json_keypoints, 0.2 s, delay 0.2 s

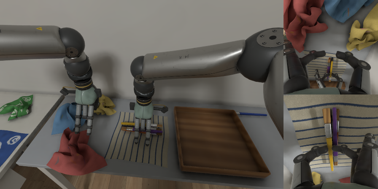R 522 33 30, -5 -1 -100, -100 1 5, 8, tips 0 -15 129, 23 92 138, 0 10 130, -23 83 143. L 512 246 106, 0 1 -100, 100 -2 0, 24, tips 0 22 129, 23 -101 131, 0 -20 130, -23 -102 129. Base. Camera 139 9 550, 75 7 -66, 9 -100 0
{"right": {"points": [527.8, 33.9, 150.4, 536.2, 33.1, 29.9, 508.6, 33.4, 31.1], "thumb": [0.0, -15.3, 128.6], "index": [23.0, 91.5, 138.3], "middle": [0.0, 10.1, 130.5], "ring": [-23.0, 83.2, 142.6]}, "left": {"points": [511.9, 245.4, 226.4, 533.9, 245.9, 106.4, 489.6, 246.7, 106.4], "thumb": [0.0, 22.0, 128.9], "index": [23.0, -101.0, 130.6], "middle": [0.0, -20.0, 130.1], "ring": [-23.0, -102.4, 129.4]}, "base": [0.0, 0.0, 0.000]}

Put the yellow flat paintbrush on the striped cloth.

{"right": {"points": [527.4, 33.8, 141.1, 532.1, 33.0, 20.8, 512.1, 33.2, 21.7], "thumb": [0.0, -12.7, 126.9], "index": [23.0, 91.7, 138.3], "middle": [0.0, 5.4, 128.4], "ring": [-23.0, 83.1, 142.7]}, "left": {"points": [511.8, 245.2, 226.4, 533.9, 245.9, 106.4, 489.5, 246.7, 106.5], "thumb": [0.0, 21.9, 128.9], "index": [23.0, -103.3, 128.4], "middle": [0.0, -20.1, 130.0], "ring": [-23.0, -102.0, 129.0]}, "base": [-0.2, 0.1, 0.000]}
